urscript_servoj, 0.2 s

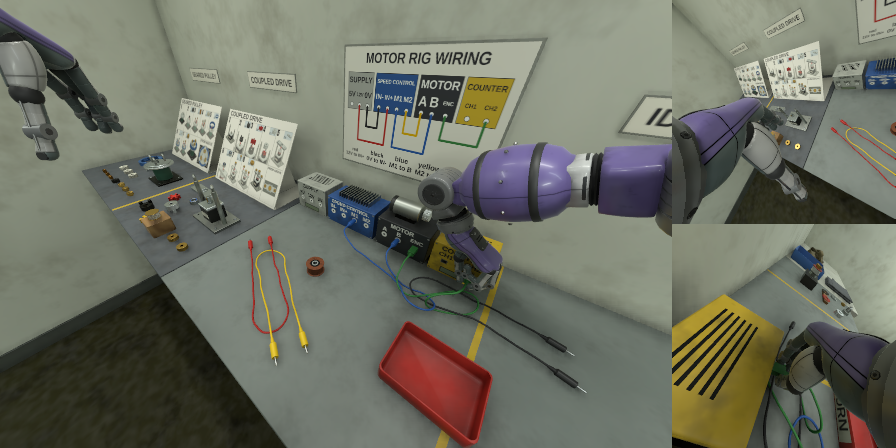R joints 133 48 -126 88 -80 103 -2, 455 -359 46, 0 0 -100, -81 -58 0, 7, tips 14 36 124, 24 60 125, 7 56 125, -10 40 63. L joints 119 45 -40 95 65 -112 35, 543 251 363, 0 0 -100, -100 0 0, 96, tips 15 12 123, 21 -106 124, 4 -106 125, -13 -107 122. Torso joints 400. Base. Camera 183 -16 445, 79 -15 -59, -18 -98 0
servoj([2.3252, 0.8438, -2.1908, 1.5296, -1.3900, 1.8020, -0.0301]) # right
rq_move(236) # right
set_thumb([0.014, 0.036, 0.124]) # right
set_index([0.024, 0.060, 0.125]) # right
set_middle([0.007, 0.056, 0.125]) # right
set_ring([-0.010, 0.040, 0.063]) # right
servoj([2.0802, 0.7789, -0.7040, 1.6642, 1.1388, -1.9584, 0.6053]) # left
rq_move(0) # left
set_thumb([0.015, 0.012, 0.123]) # left
set_index([0.021, -0.106, 0.124]) # left
set_middle([0.004, -0.106, 0.125]) # left
set_ring([-0.013, -0.107, 0.122]) # left
set_torso([0.400])
set_base([0.000, 0.000, 0.0000])

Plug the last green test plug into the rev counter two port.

servoj([2.3212, 0.8396, -2.1906, 1.5094, -1.3926, 1.8022, -0.0465]) # right
rq_move(255) # right
set_thumb([0.020, 0.071, 0.106]) # right
set_index([0.020, 0.041, 0.117]) # right
set_middle([0.005, 0.041, 0.116]) # right
set_ring([-0.010, 0.040, 0.060]) # right
servoj([2.0806, 0.7770, -0.7054, 1.6621, 1.1374, -1.9578, 0.6049]) # left
set_base([0.000, 0.000, -0.0001])
